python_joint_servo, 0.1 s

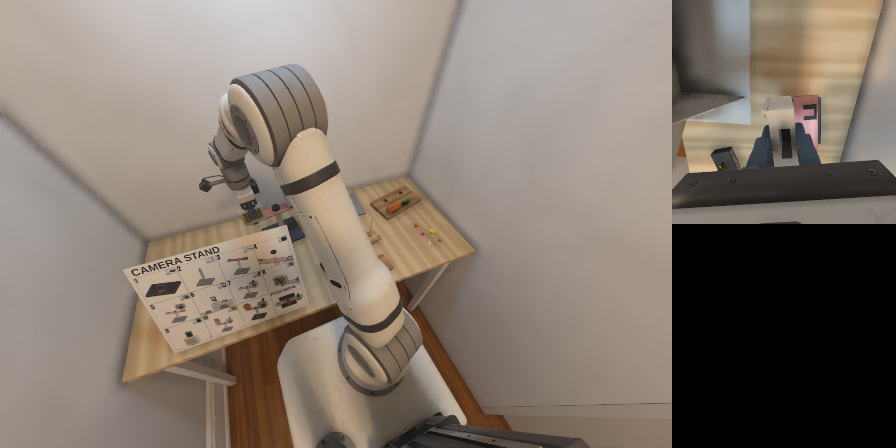R joints -20 30 98 0 52 -78, 576 186 224, 1 1 -100, 99 13 1, 25. Torso joints 507. Base. Camera -5 121 774, 59 -25 -77, -38 -92 0
arm.servo_j([-0.344, 0.520, 1.713, 0.005, 0.900, -1.362])
arm.gripper.move(0.025)
torso.move(0.507)
base.move(0.000, 0.000, 0.000)

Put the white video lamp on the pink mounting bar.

arm.servo_j([-0.346, 0.523, 1.714, 0.007, 0.895, -1.362])
arm.gripper.move(0.000)
